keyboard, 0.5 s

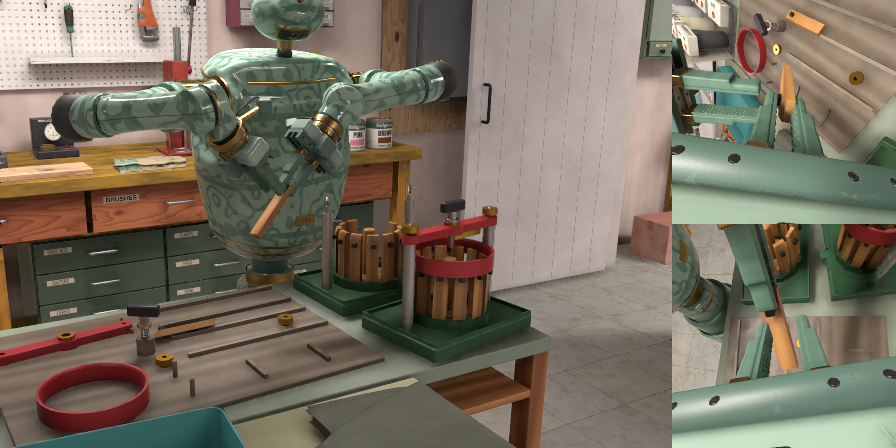R -115 287 1315, 49 73 47, 70 0 -71, 27. L -89 295 1357, -50 69 -51, 58 71 40, 15. Base. Camera 570, 0 26 96, 100 -1 0

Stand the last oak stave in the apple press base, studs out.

R> a47 f33 s13 k10 e4 j3 z4 L> d15 r11 w124 k8 e39 l31 x15
